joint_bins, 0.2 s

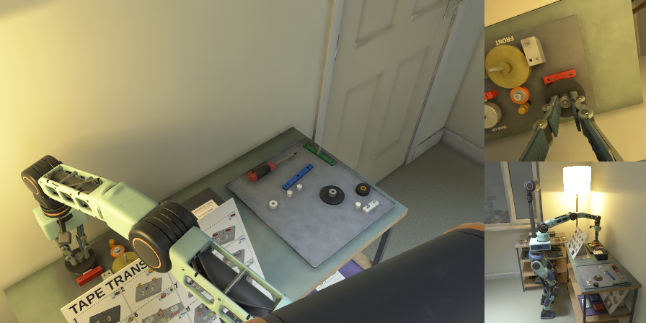R joints -13 70 3 36 -3 74 16, 709 163 95, 1 0 -100, 3 100 0, 20. Torso joints 374. Base. Camera -61 278 1056, 55 -46 -70, -65 -76 0

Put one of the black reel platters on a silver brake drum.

128 131 128 127 128 126 128 55 128 128 128 128
